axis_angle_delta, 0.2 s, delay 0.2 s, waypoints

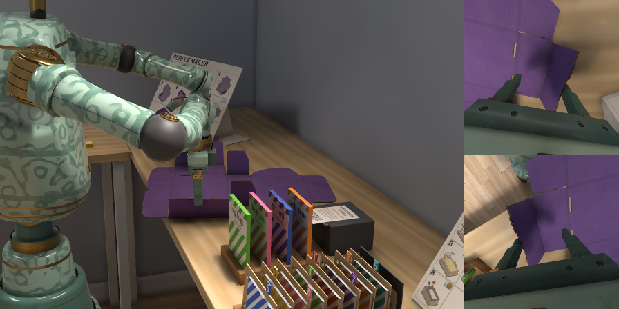R 413 -149 69, 1 4 -100, 18 98 4, 79. L 483 229 68, 0 -3 -100, 18 98 -3, 80. Base. Camera 161 -1581 647, 22 92 -31, 97 -23 1

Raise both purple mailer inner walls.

right position: 1.0 5.8 -0.2; rotation: 0.99 -0.09 0.06 0.8; gripper: 7.8
left position: -1.2 -5.8 -0.2; rotation: -0.97 0.15 -0.18 1.3; gripper: 7.9
base: 0.0 0.0 0.0
